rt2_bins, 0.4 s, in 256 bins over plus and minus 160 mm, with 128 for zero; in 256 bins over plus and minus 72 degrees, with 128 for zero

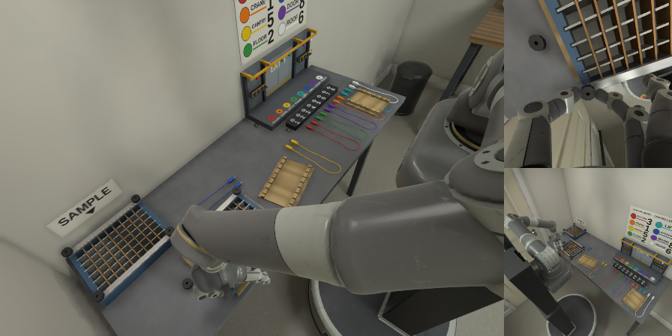R 376 476 870, 0 1 -100, -45 -89 -1, 20, tips 0 -23 175, 30 95 176, 0 21 177, -30 94 176. Base. Camera 165 565 1556, 43 -47 -77, -79 -61 -7

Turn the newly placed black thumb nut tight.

0 128 127 128 128 128 137 243 128 117 132 128 128 128 128 144 134 128 128 128 128 128 128
